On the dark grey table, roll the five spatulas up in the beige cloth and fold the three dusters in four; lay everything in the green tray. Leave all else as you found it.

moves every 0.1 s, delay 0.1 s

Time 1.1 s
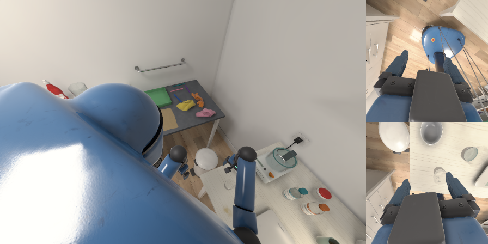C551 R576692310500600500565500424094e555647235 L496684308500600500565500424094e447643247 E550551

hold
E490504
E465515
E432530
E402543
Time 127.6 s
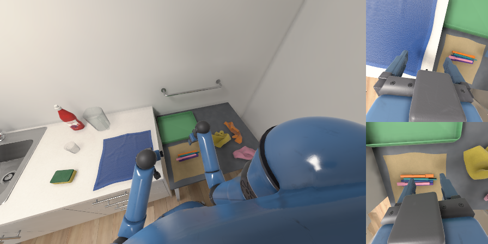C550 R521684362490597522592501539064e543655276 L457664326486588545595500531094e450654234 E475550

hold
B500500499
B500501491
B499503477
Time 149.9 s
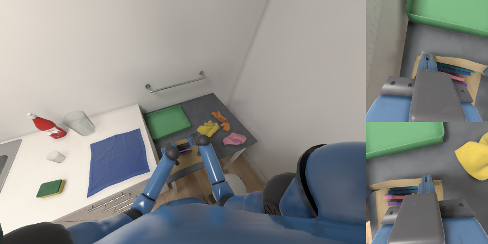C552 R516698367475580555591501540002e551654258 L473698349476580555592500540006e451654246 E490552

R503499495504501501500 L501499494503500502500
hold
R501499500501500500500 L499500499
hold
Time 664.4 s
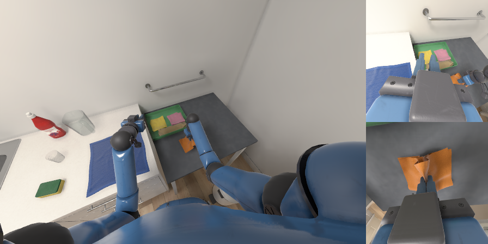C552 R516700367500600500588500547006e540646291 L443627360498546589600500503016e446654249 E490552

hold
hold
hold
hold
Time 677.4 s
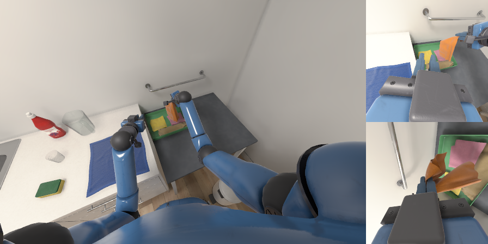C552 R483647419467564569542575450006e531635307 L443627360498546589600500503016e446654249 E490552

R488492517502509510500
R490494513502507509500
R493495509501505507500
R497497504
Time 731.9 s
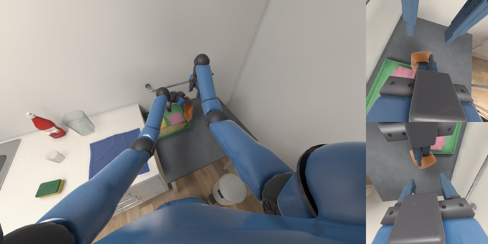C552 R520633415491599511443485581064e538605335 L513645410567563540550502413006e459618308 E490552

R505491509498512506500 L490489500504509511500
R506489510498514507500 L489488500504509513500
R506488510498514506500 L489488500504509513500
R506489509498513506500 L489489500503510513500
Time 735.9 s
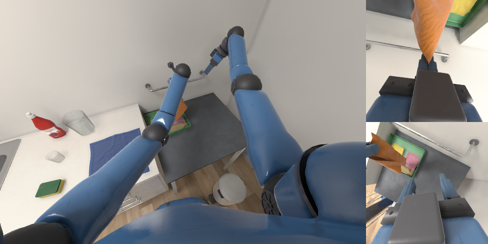C552 R541604437460589523550500587064e559568345 L486622417475579556408500460006e475601313 E490552

hold
hold
hold
hold
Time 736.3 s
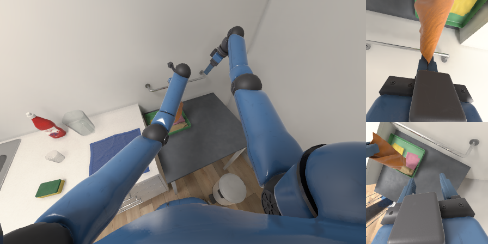C552 R541604437460589523550500587064e559568345 L486622417475579556408500460006e475601313 E490552

hold
hold
hold
hold
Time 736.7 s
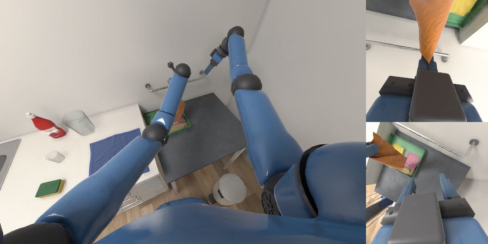C552 R541604437460589523550500587064e559568345 L486622417475579556408500460006e475601313 E490552

hold
hold
hold
hold
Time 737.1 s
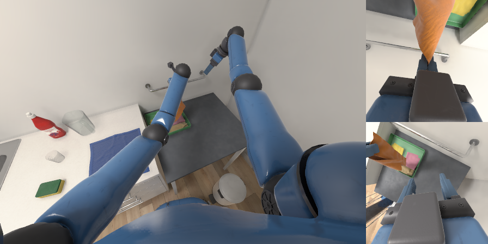C552 R541604437460589523550500587064e559568345 L486622417475579556408500460006e475601313 E490552

hold
hold
hold
hold
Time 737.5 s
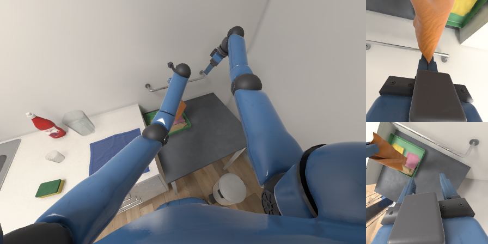C552 R541604437460589523550500587064e559568345 L486622417475579556408500460006e475601313 E490552

hold
hold
hold
hold
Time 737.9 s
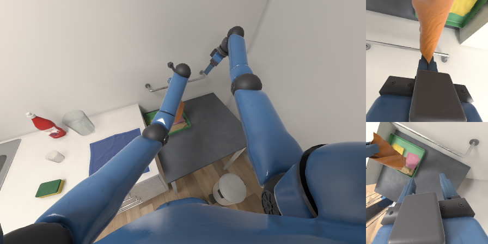C552 R541604437460589523550500587064e559568345 L486622417475579556408500460006e475601313 E490552

hold
hold
hold
hold
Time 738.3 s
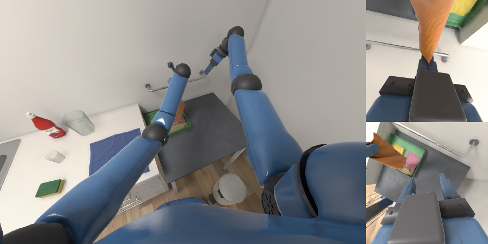C552 R541604437460589523550500587064e559568345 L486622417475579556408500460006e475601313 E490552

hold
hold
hold
hold
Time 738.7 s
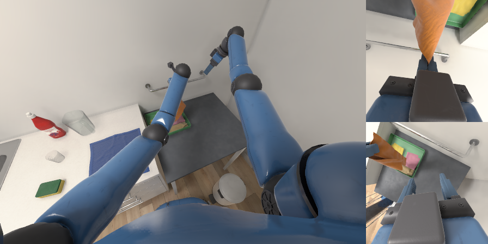C552 R541604437460589523550500587064e559568345 L486622417475579556408500460006e475601313 E490552

hold
hold
hold
hold
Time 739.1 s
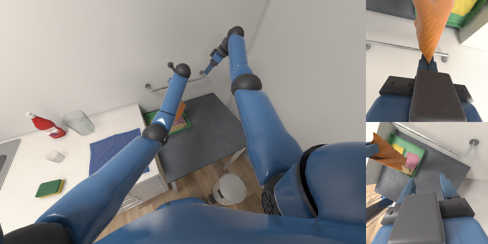C552 R541604437460589523550500587064e559568345 L486622417475579556408500460006e475601313 E490552

hold
hold
hold
hold
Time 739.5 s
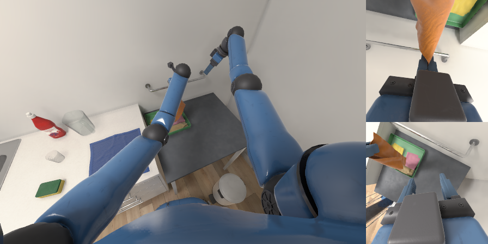C552 R541604437460589523550500587064e559568345 L486622417475579556408500460006e475601313 E490552

hold
hold
hold
hold
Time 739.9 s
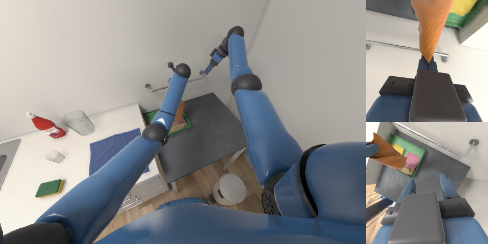C552 R541604437460589523550500587064e559568345 L486622417475579556408500460006e475601313 E490552

hold
hold
hold
hold
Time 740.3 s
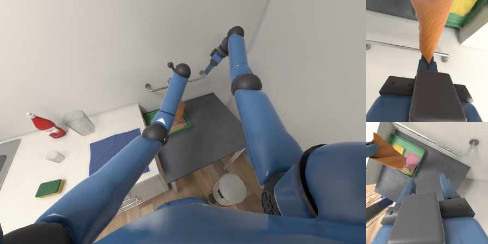C552 R541604437460589523550500587064e559568345 L486622417475579556408500460006e475601313 E490552

hold
hold
hold
hold
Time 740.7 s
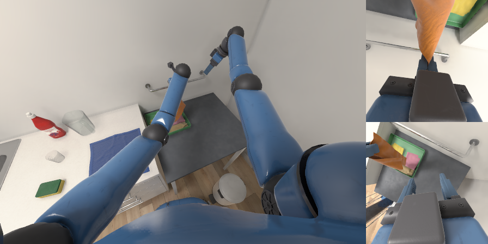C552 R541604437460589523550500587064e559568345 L486622417475579556408500460006e475601313 E490552

hold
hold
hold
hold
R501503496501499503495
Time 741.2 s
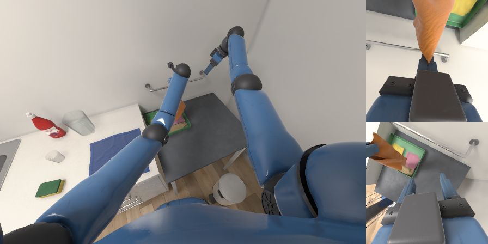C552 R541604437460589523550500587064e559568345 L486622417475579556408500460006e475601313 E490552

R502506491502499506500 L501498499
R504510485502498508500 L502497499
R505512481503497510500 L503495499
R505514480504497512500 L504493499
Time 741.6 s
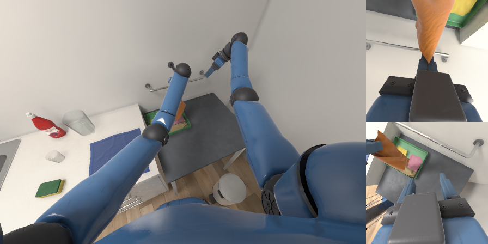C552 R542607432451584525548502588059e561581343 L487622417476579556408500460006e475601313 E490552

R503513480504496512495 L505491498
R503513480503496512500 L506488497
R502514480503496513495 L507486498
R501515480504496513500 L509484498
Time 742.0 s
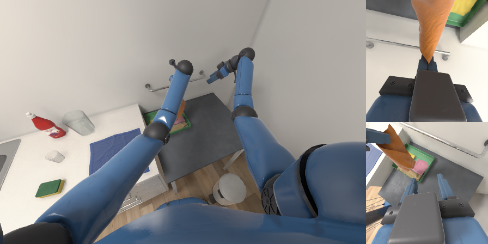C552 R544613424436572527543505590049e567600337 L489617417476579556408500460006e476599314 E490552

R501514480504497513500 L510483497
R499514480504497514500 L512481496
R499514481504496514500 L512479496
R498514481504496513500 L512478496
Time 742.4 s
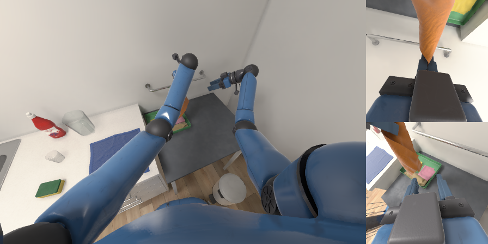C552 R544620415421555527537507593049e571614328 L494610415475579556408500460006e479595315 E490552

R497514482504496513500 L513478496
R495515483504496514500 L514478496
R494515484505496514500 L513478496
R493515484505497514500 L513477496
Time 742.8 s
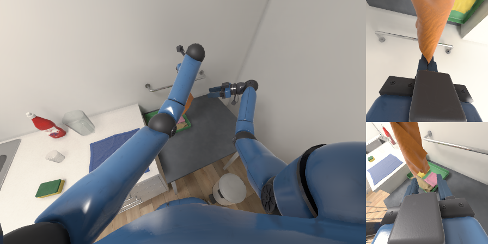C552 R542626407410536525530507595049e572624319 L500600414475579556408500460006e483588315 E490552

R492514484504496514500 L513477496
R491514484504496514500 L513478496
R490515485504496514500 L512479497
R488515485504496514500 L511481497
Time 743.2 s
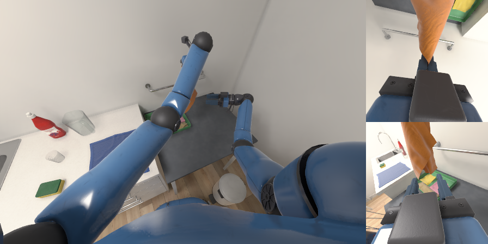C552 R538633400403514522523506597049e571631313 L506590412475579556408500460006e487580316 E490552

R487514486505496514500 L510483497
R486514487505496514500 L508485497
R484514488504496514500 L507487498
R484514489504497513500 L506490498
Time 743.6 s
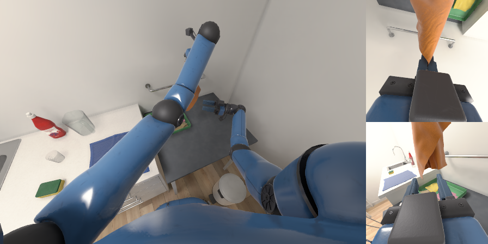C552 R532639395402491516516503599049e568635309 L510583411475579556408500460006e489572315 E490552

R484514490504497512500 L504493499
R487511491503497510500 L502495499
R491507494502498507500 L501497499
R495503497
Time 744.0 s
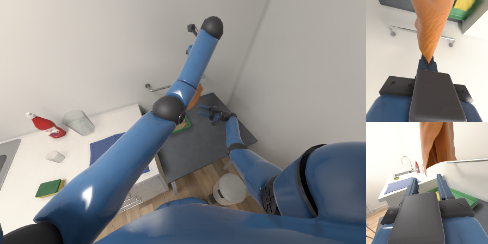C552 R526645390404474511511501599049e565634310 L512580411476579556408500460006e491568315 E490552

R498500499501500501500
hold
hold
hold
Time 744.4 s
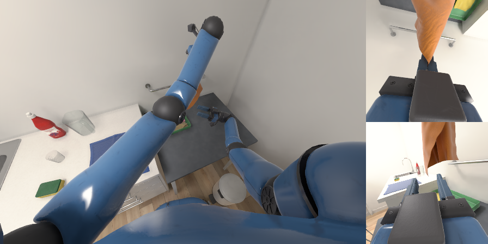C552 R525645390405472510511500599049e565634311 L512580411475579556408500460006e491568315 E490552

hold
hold
hold
hold
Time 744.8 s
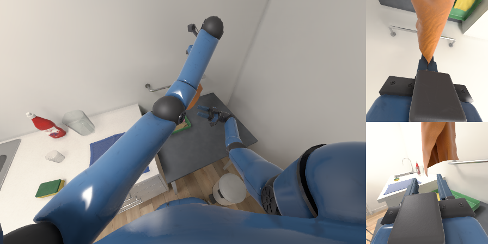C552 R525645390405472510511500599049e565634311 L512580411475579556408500460006e491568315 E490552

hold
hold
hold
hold
